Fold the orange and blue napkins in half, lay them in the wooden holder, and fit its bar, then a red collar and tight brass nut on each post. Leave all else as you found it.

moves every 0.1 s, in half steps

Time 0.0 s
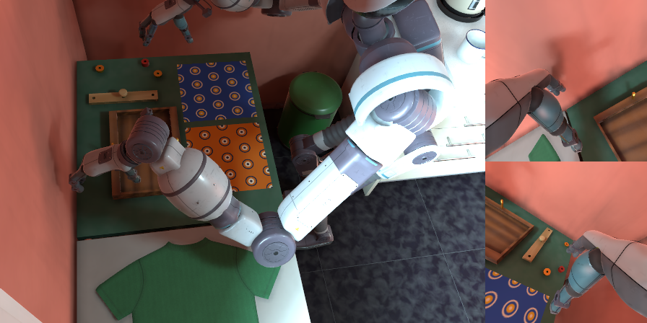C560 R471799532500600501401500487119t521486652i530630654m506630655e566809600 L442789396500600500599500513119t521514652i530370654m506370654e552805365

hold
L500502500
R500502500
Re509494499 Le507494500
Re513488499 Le510488501
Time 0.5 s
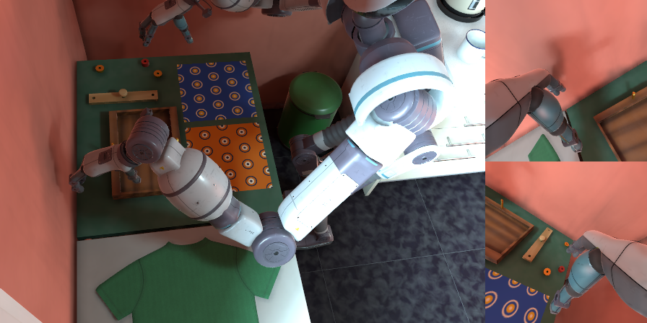C560 R471800532500600501401500487119t521486652i530630654m506630655e566809600 L442790396500600500599500513119t521514652i530370654m506370654e553805365

Re517484501 L500500500e513486501
Re519482500 Le516486502
R500504500e521480499 L500504500e518482503
Re523476499 Le520478501
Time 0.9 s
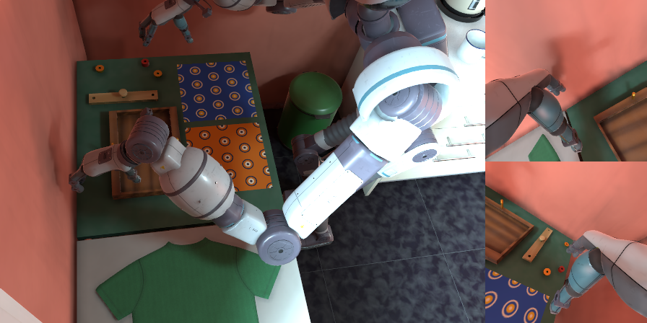C560 R471800533500600501401500487119t521486652i530630654m506630655e570805600 L442789396500600500599500513119t521514652i530370654m506370654e555801365

Re525474498 Le523476502
Re527470497 L502502499e524472504
Re528468496 Le527470504
Re528466496 Le527468504
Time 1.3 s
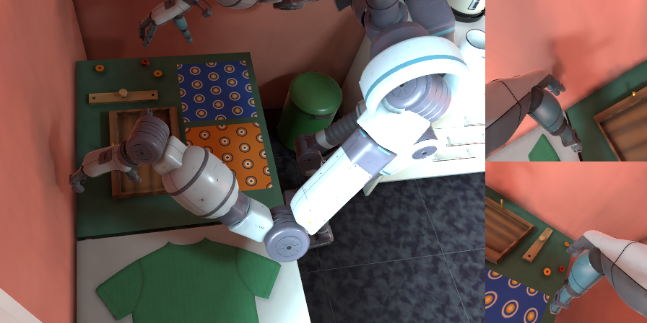C560 R471800533500600501401500487119t521486652i530630654m506630655e575799599 L442790396500600500599500513119t521514652i530370654m506370654e560796366

Re528464496 Le527466504
Re528464496 L501504502e525464505
Re527464494 Le525462505
Re527464494 Le526462507
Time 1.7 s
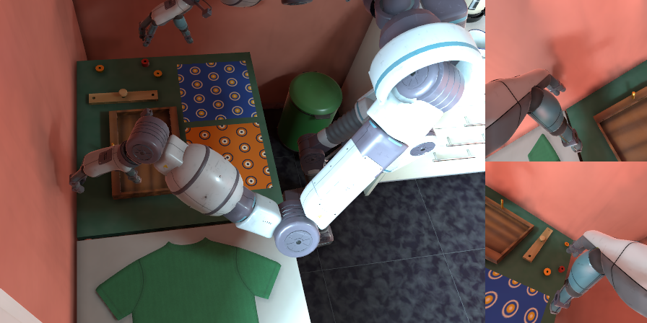C560 R471800532500600501401500487119t521486652i530630654m506630655e581791598 L443790396500600500599500513119t521514652i530370654m506370654e566788367

R500502500e526462493 Le524460508
Re526462493 Le524458508
R502502499e523462492 Le524456508
Re523462492 Le523456509
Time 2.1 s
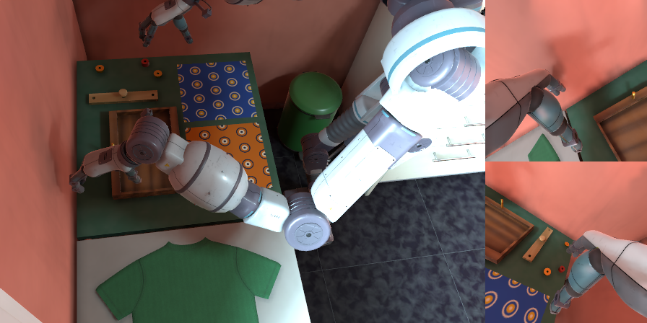C560 R471800532500600501401500487119t521486652i530630654m506630655e586783597 L442790396500600500599500513119t521514652i530370654m506370654e570779368

R500498500e521462491 L503500501e522456512
Re518466491 Le519458511
Re515474493 L500498500e514466507
R500502500e511482495 L500500500e509476506
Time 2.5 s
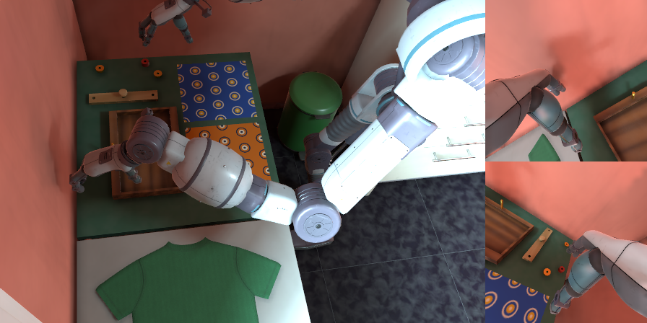C560 R471800533500600501401500487119t521486652i530630654m506630655e590776595 L443789396500600500599500513119t521514652i530370654m506370654e574770370

R500498500e507488496 Le506482506
R497492499e503490498 L497492499
hold
R500498500
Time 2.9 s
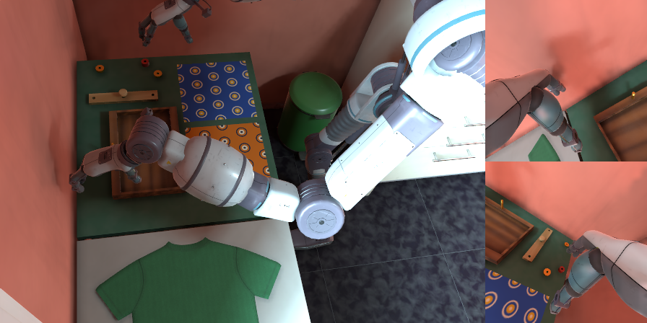C560 R471800532500600501401500487119t521486652i530630654m506630655e591774594 L442790396500600500599500513119t521514652i530370654m506370654e575768371

hold
hold
L499494498
hold
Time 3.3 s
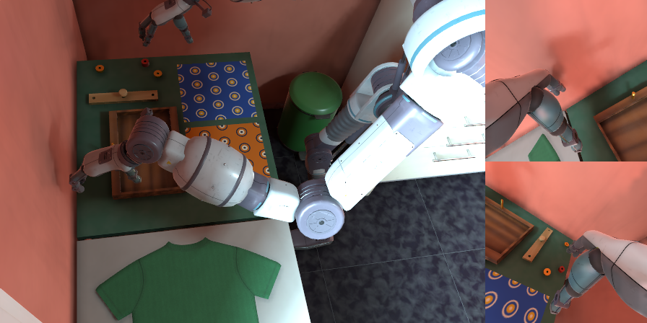C560 R471800533500600501401500487119t521486652i530630654m506630655e591774594 L442790396500600500599500513119t521514652i530370654m506370654e575768371

R505498497t500503501i500497501m500497500 L507498503t500497501i500503501m500503500
R513498491499500503500t500506501i500493501m500493500 L518500510499500503500t500494501i500507501m500507500
R524500485499500506500t500509501i500490501m500490500 L534504516500500504500t500491501i500510501m500510500
R532502479499500506500t500510500i500490500m500489500 L550506523499500506500t500490500i500510500m500511500
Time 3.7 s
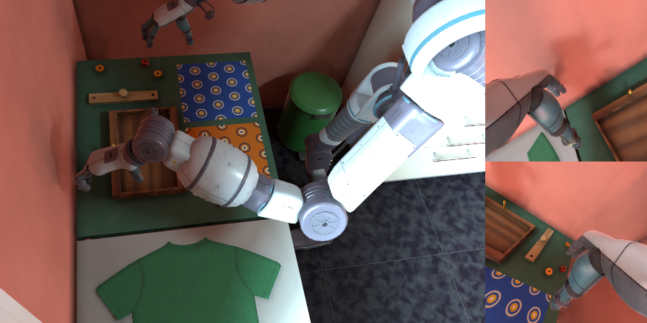C560 R473800531499600500401499487109t521493653i530622655m506623654e593775594 L446791398498600500599502513109t522507653i530378655m506377654e579770371

R539502475499500506500t500510500i500491500m500489500 L565506527499500506500t500490500i500509500m500511500
R547504470500500507500t500511500i500491500m500490500 L579510535498500508500t500489500i500509500m500510500
R552504467498500508500t500511500i500490500m500490500 L587514539499500510500t500489500i500510500m500510500
R560506464498500508500t500511500i500490500m500489500 L591516542498500508500t500489500i500510500m500511500
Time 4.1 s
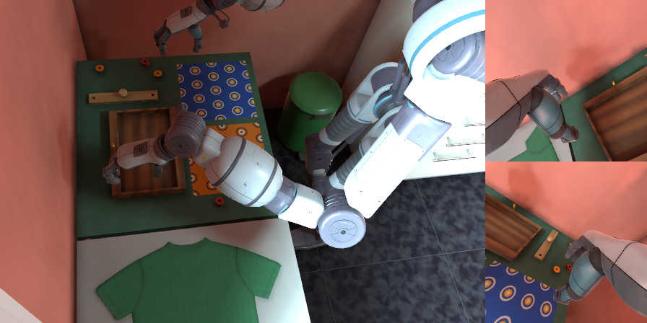C560 R483801525494600499401494487083t522506653i530609655m506610654e602778594 L462793404492600499599508513082t522493653i530391655m506390654e594778369

R563506462499500510500t500503500i500499500m500499500 L593514540498500508500t500497500i500501500m500501500
R566508458499500510500t501515500i500492500m500495500 L594516542500500507500t500485500i500508500m500505500
R566508458499500510500t500501500i500498500m500497500 L591518542500500507500t500499500i500502500m500503500
R567508457499500510500t500502500i500497500m500495500 L591516542498500508500t500498500i500503500m500505500e587520499
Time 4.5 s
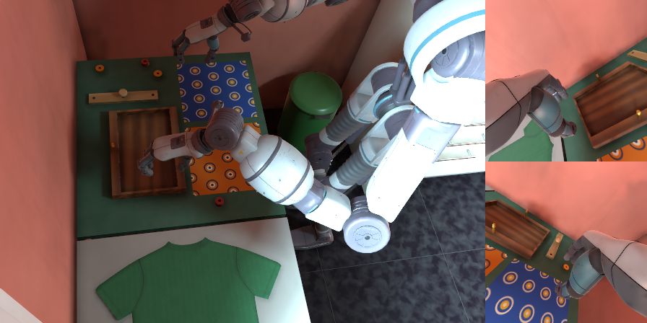C560 R496802516486599498402486487064t522518653i530601655m506603655e615782591 L481796413485599498598515513063t522482653i530399655m506397655e613785369

R566508458499500510500t500508499i500494499m500496499 L591516542498500508500t500492499i500506499m500504499
R566508458498500511500t499500500i500499500m500499500 L593516540498500508500t500501500i500501500m500501500
R567508457497500509500 L594518542498500508500
R567508460499500510500 L594518542498500508500t500505500
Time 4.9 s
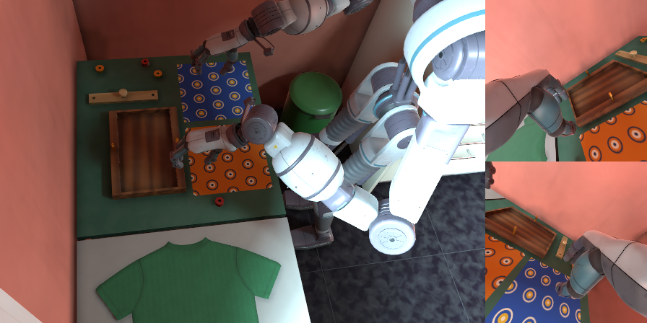C560 R508804508479598497403479487060t521519653i530599655m506600654e631785586 L498799420479598497597521513060t522481653i530401655m506400654e633788371

R566508458499500510500e570506476 L591516542499500510500t500502500
R566510458499500510500t500499500 L591518542499500510500
R564508459499500510500 L591518542498500508500e597496514
R562508460499500510500 L594518542498500508500
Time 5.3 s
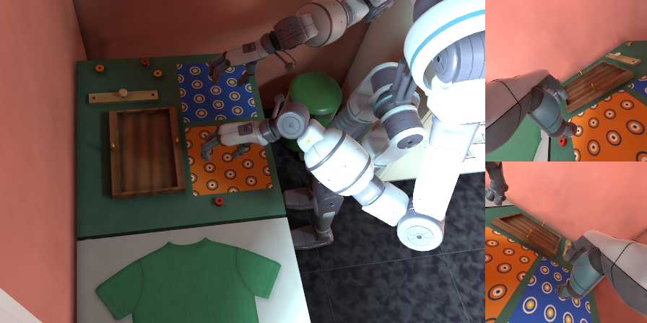C560 R523806498471596497405471488064t521516653i530600655m506601654e646786581 L520803430471596496595529513065t521485653i530399655m506399654e654789374

R559506462498500508500 L590516540498500508500
R553508468498500508500 L587518539500500507500
R545506471498500508500 L578514536500500507500e587482518
R537506476499500506500 L567514531499502506500
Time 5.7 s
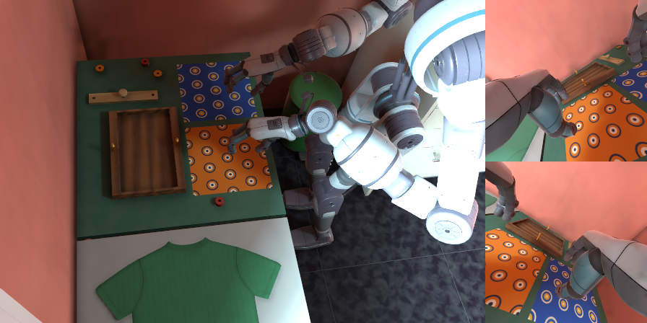C560 R535807491465594496407465488065t521516653i530601655m506601654e661784575 L538806438465594496593535513065t521485653i530399655m506399654e675786379

R529504479499500503500 L550512523499500506500
R522504486499500503500 L534508516499500503500
R513502491 L521504510
R507502496 L508502505500500500500
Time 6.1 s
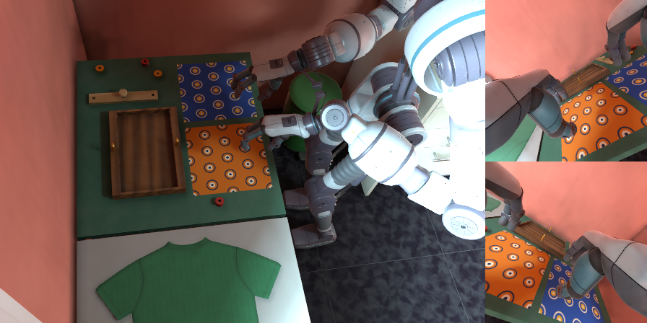C560 R540807488463593495408463488065t521516653i530601655m506601654e668783572 L546808442463593495592537512065t521485653i530399655m506399654e684783381

hold
hold
hold
B499502500
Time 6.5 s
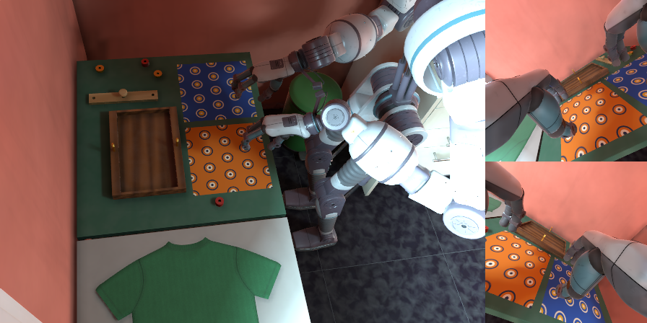C560 R540808487463593495408463488065t521516653i530601655m506601654e668783571 L546808442463593495592537513065t521485653i530399655m506399654e685783381

B497507501
B494514502
B490522503
R502498496501500502500 B487528504
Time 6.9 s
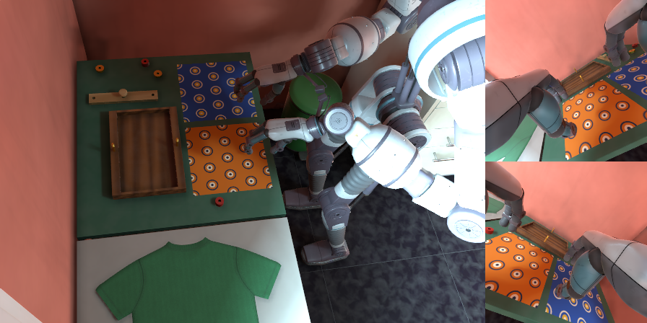C560 R542808483463593495408463488065t521516653i530601655m506601654e670783567 L549808437463593495592537513065t521485653i530399655m506399654e688783377

B486532504
B485533504
B485533504
B486531504
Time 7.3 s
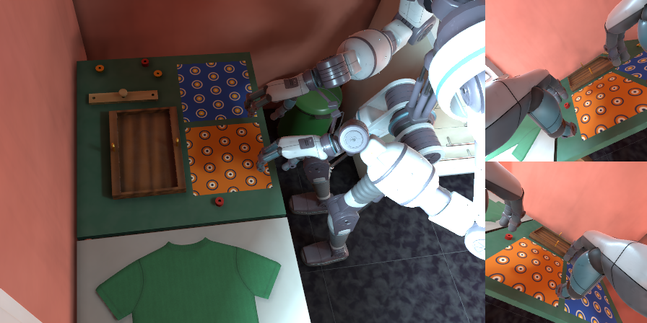C560 R551807468463593495408462486065t521516653i530601655m506601654e677783555 L558808423463593495592537514065t521485653i530399655m506399654e697783365

R500500500 B488527504
L500500500 B491521503
B494515502
hold
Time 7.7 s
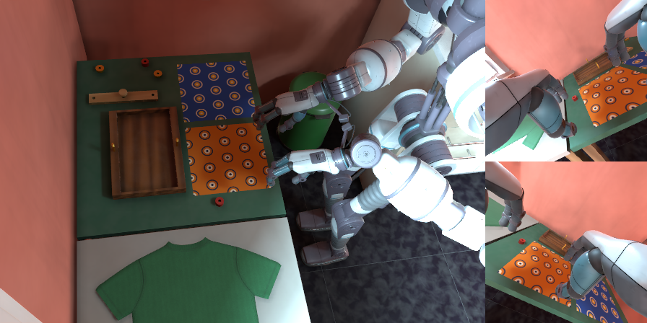C560 R556807458463593494409462485065t521516653i530601655m506601654e682783546 L564808413463593494591538515065t521485653i530399655m506399654e704783356

hold
R498502504
hold
hold
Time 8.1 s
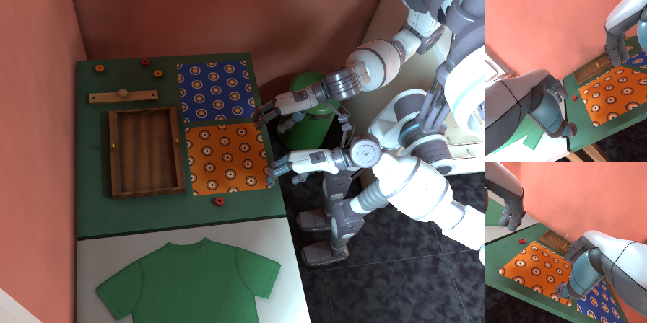C560 R556808459463593494408462486065t521516653i530601655m506601654e682783546 L563808414463593494592537515065t521485653i530399655m506399654e704783356

hold
Le494498490
Le477496465
Le461492442
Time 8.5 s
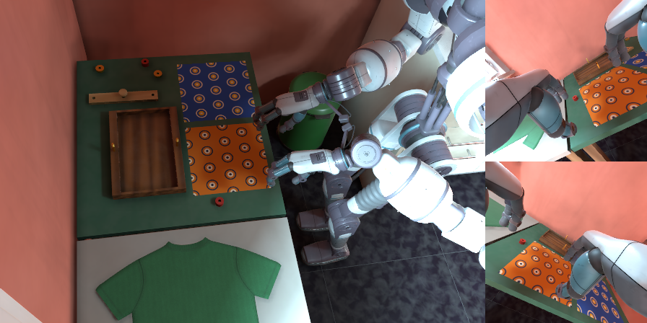C560 R556807458463593494409462485065t521516653i530601655m506601654e682783546 L564808413463593494591538515065t521485653i530399655m506399654e702783353

Le452490436
Le450488437
Le449486440
Le447486444
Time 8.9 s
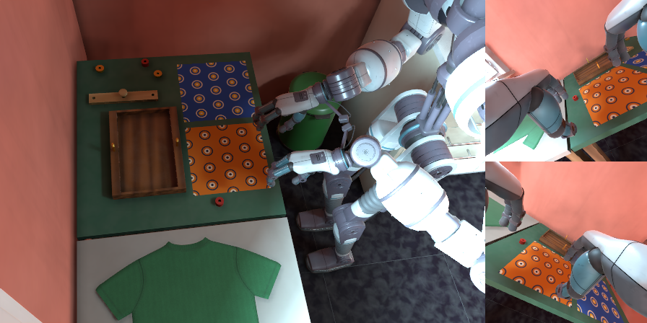C560 R556808458463593494409462485065t521516653i530601655m506601654e682783546 L564808413463593494591538515065t521485653i530399655m506399654e692780340

Le447484446
Le446484449
Le444482450
Le445482455
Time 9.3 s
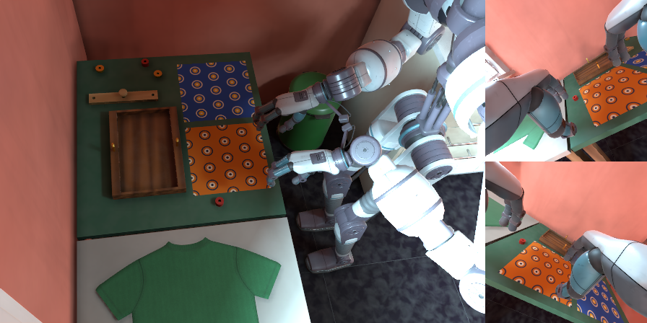C560 R556808458463593494408462486065t521516653i530601655m506601654e682783546 L564808413463593494591538515065t521485653i530399655m506399654e681777329

Le444480457
Le444480460
Le445480462
Re489500512 Le457484473
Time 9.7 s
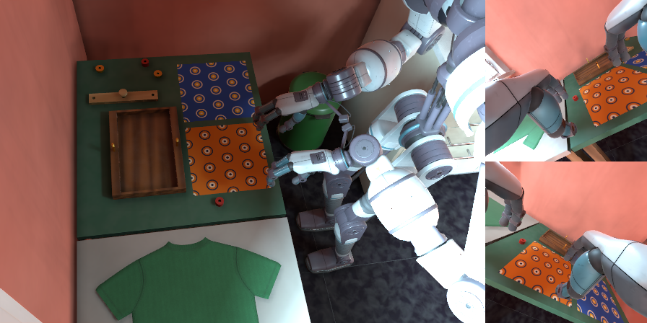C560 R556808458463593494408462486065t521516653i530601655m506601654e682783546 L564808413463593494591538515065t521485653i530399655m506399654e669773321

Re468498532
Re454496546
Re449494550
Re445492547
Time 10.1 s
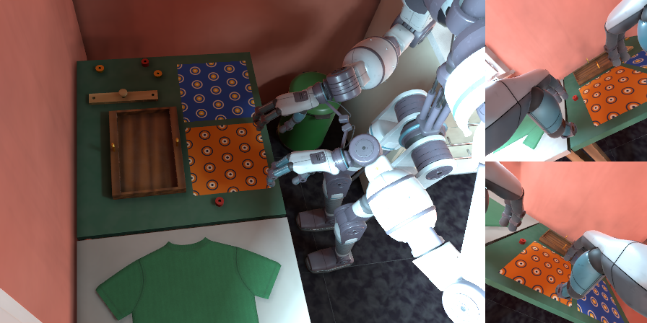C560 R556808458463593494409462486065t521516653i530601655m506601654e674782554 L564808413463593494592537515065t521485653i530399655m506399654e667772319

Re444490546
R501504502500500500500e457490540 L501504502501500502500
R505514508499500506500e489484531 L504512507499500506500
R510522515498500511500 L510520512498500511500
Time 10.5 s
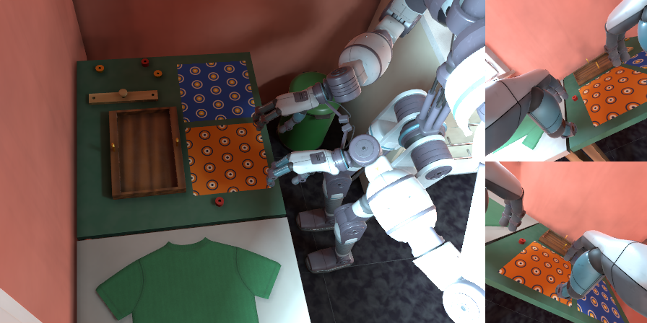C560 R556809459461592494409461486065t521516653i530601655m506601654e667780562 L564809414462592494591539515065t521485653i530399655m506399654e668772320

R517532522497500518500 L516530521497500518500
R521544529496500524500 L522542526496500524500
R525556536496500531500e568462518 L526552533493500530500e536522534
R528564539496500534500e552464521 L525558536494500535500e530524540
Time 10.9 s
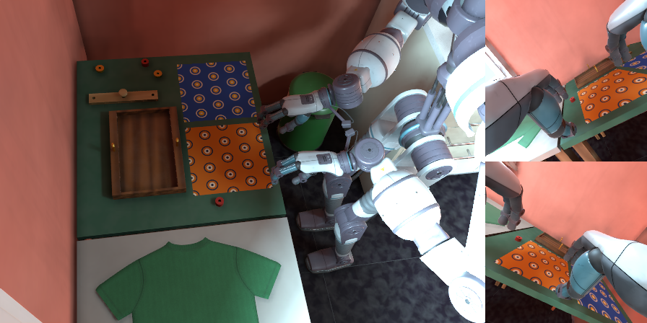C560 R559815464449586492415449487065t521516653i530601655m506601655e679773566 L567815418450586492585551514065t521485653i530399655m506399654e675775325

R529570541494500535500e516470532 L526562540495500537500e525526546
R527568542494500535500e492480531 L525562539494500535500e517528549
R523564540496500534500e481492522 L524560537494500532500e508530550
R516560532496500531500 L516556532495500529500
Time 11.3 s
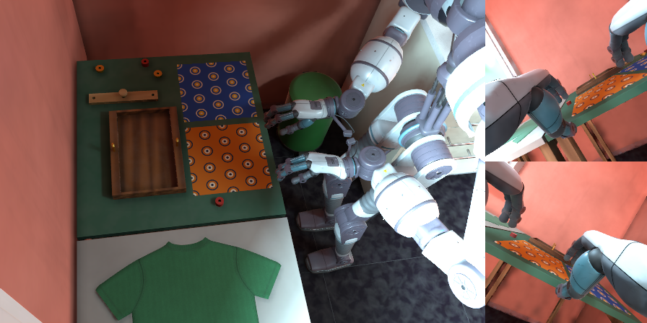C560 R565830473427568489433427489065t521516653i530601655m506601655e680769572 L572829427428568488567574511065t521485653i530399655m506399654e678781335

R494548520496500524500 L493546523496500524500
R469538511498500516500 L469536511498500516500
R451526501500500507500 L451526498500500507500
R445518495 L445518492
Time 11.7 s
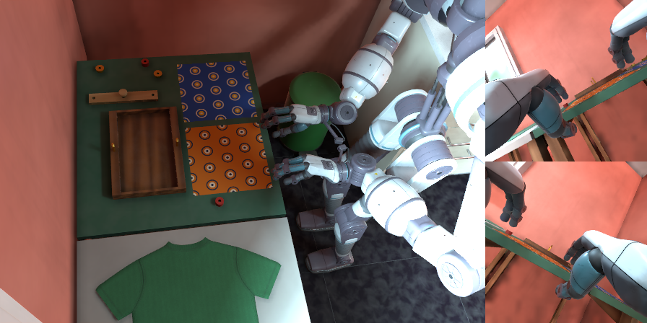C560 R560838476419557487444418490065t521516653i530601655m506601655e672773570 L567836430419557487556582510065t521485653i530399655m506399654e674786343

R447512491 L447512491
R454510491 L454510491
R468512494 L468514494
R482516497 L482516497
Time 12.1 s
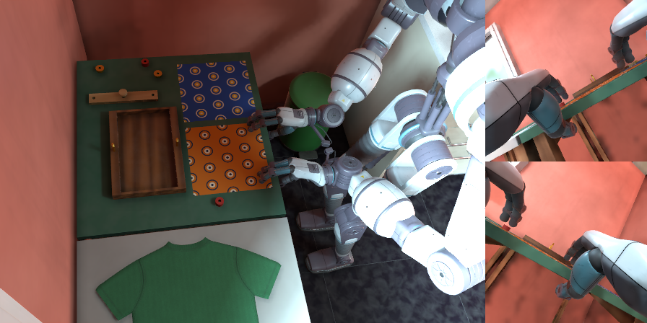C560 R550841475419557487443418490065t521516653i530601655m506601655e667777566 L557839428419557487557582510065t521485653i530399655m506399654e669787344

R493518500 L493518500
R497516499 L499516498
R499510498 L502510499
hold
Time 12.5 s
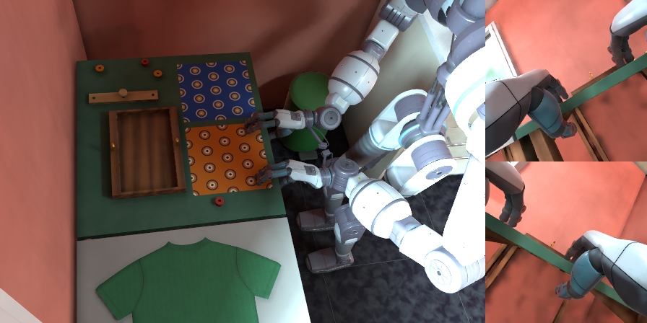C560 R549844474419557487444418490065t521516653i530601655m506601654e665778565 L556842428419557487557582510065t521485653i530399655m506399654e668788345

hold
hold
R500504500i500498499 L499504498
Rm500498500 L499508498
R500506500 L498506501
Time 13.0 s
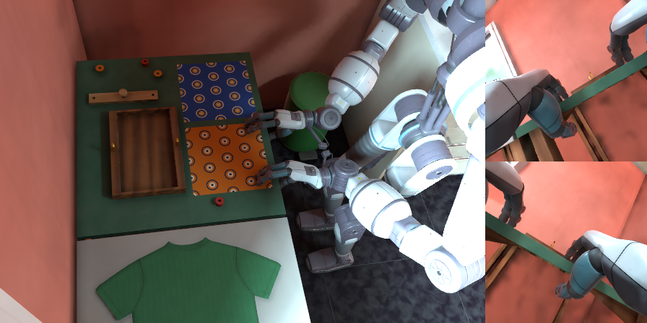C560 R549844474419557487444418490066t521516653i530602654m506602654e665778565 L556843428419557487557582510065t521485653i530399655m506399654e668788345

hold
R500504500499500498500
Ri500497500m500497500
Li500502499e490498495
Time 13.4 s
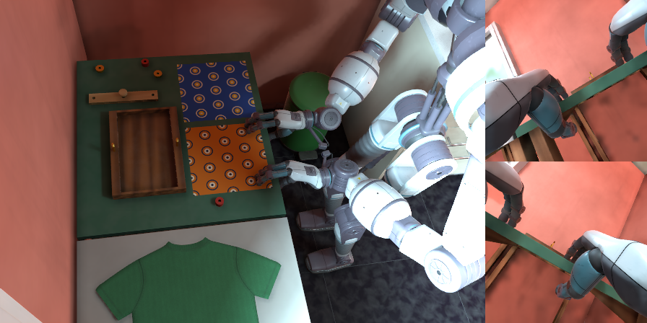C560 R549844474419557487444418491066t521516653i530602654m506602654e665778565 L556843428419557487556582510066t521485653i530398655m506398654e668788346

Lm500502500e476496489
Ri500497501m500497500 Le466494484
Rm500497500 Li501503500e463494483
L500502500e466494484
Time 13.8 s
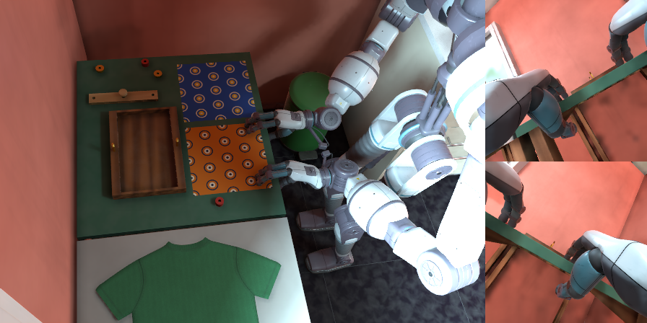C560 R549844474419557487444418491065t521516653i530601655m506602655e665778565 L556843428419557487556582510066t521485653i530399654m506398654e662787343

R507506500i500497500m500496500 L506504501e482496490
R514506503 L511504502m500503500
R521506503i500496500 L519504504i500503500
R527506504i500495500m500494499 L527504504i499504500
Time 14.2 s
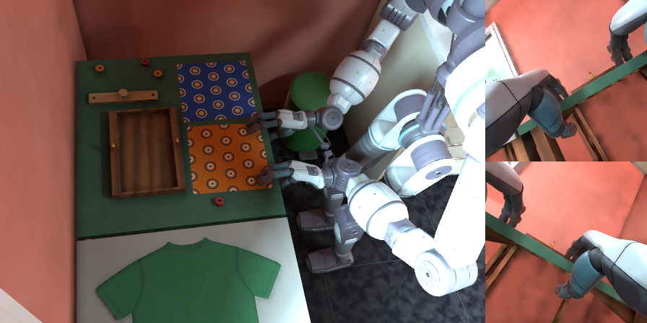C560 R551844475419557487444418491067t521516653i530603655m506603655e666778566 L559843428419557487556582510067t521485653i531398654m506396655e661787342

R528506503 L527502504m500505499
R528504503i500493499 L524502504i499505500m500506499
R528504503m500492498 L524502504m500507499
R527506504i500493499 L525502505i500505500
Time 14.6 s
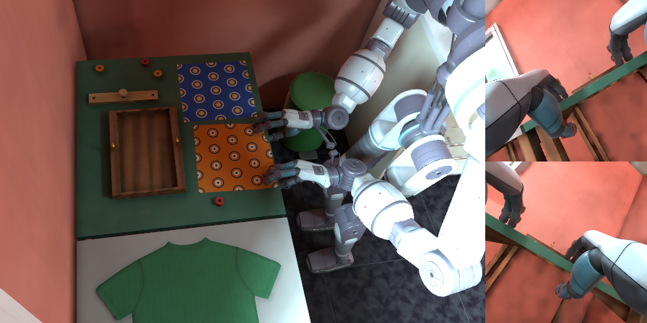C560 R556844476419557487444418491066t521516653i530602655m506603655e669776567 L563843429419557487557582510067t521485653i530398654m506397655e663787342

R527506504i500493499m500492498 L527504504i500506500m500507499
R529506505 L527504504m500508498
R529506505i500492500m500491499 L527504504
R529506505m500491499 L527504504
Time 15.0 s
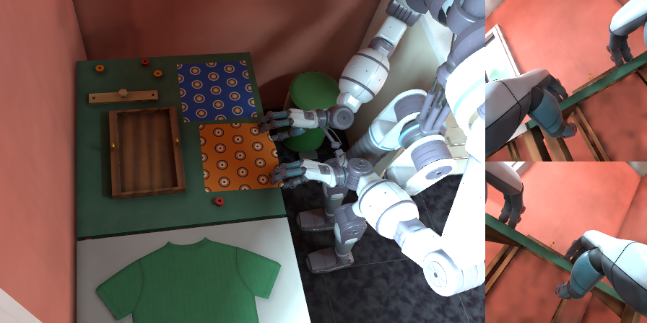C560 R561844476419557487444418491066t521516653i530602654m506603655e671775568 L568843430419557487556582510066t521485653i530398655m506397654e666787342

R527506504 L525504503i500506500m500509499
R524506504 L524504504i500507500
R518506503i500491499m500490498 L517504504
L508504502m500509498
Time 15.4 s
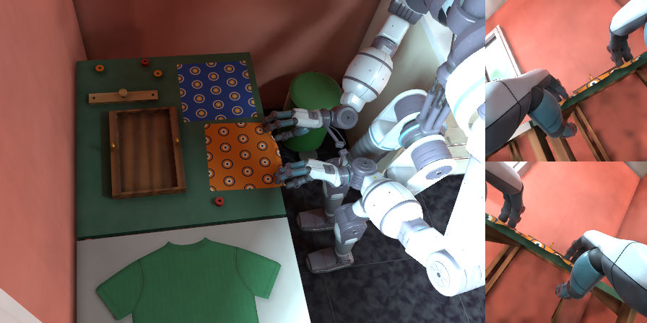C560 R564844477419557487444418491066t521516653i530602655m506602655e672773569 L571843430419557487556582510066t521485653i530399655m505398655e668786342

Ri500491499m501490498
Ri500491499m501490498 Lm500509498
hold
Rm500490498 Lm500509499
R507504500 L503502501i500507499
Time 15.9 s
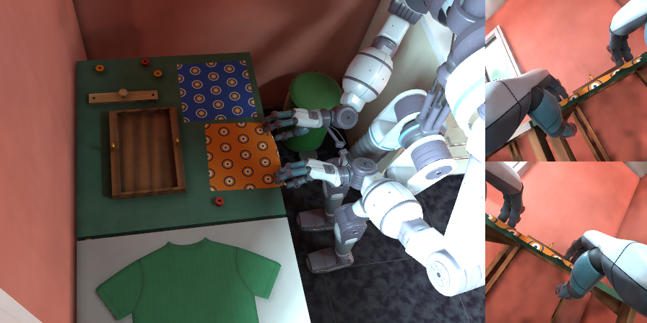C560 R564844477419557487444418491065t521516653i530601654m506601654e672773569 L571843430419557487556582510065t521485653i530399655m505399654e668786342

R504494500i499491500m500490498e510496501 L503492501
R500484500e512494504 L497482499m501509498e492494488
R492480498m500493499 L489480498
R481482496i500499500m500499500 L476482496i500497500m501499500
